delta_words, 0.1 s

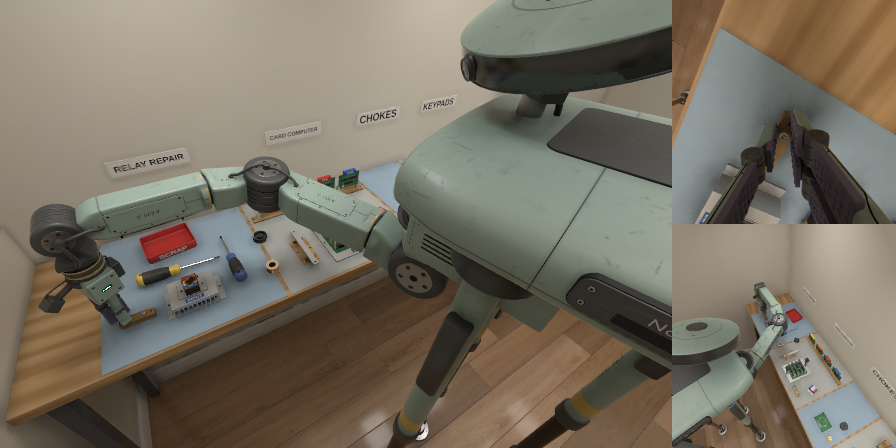R -454 595 391, 0 100 1, -87 0 49, 13. Base. Camera 637, 2 64 77, 100 -3 0

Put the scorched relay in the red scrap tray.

R right 3 up 29 away 2 ccw 2 open 39 B500500500
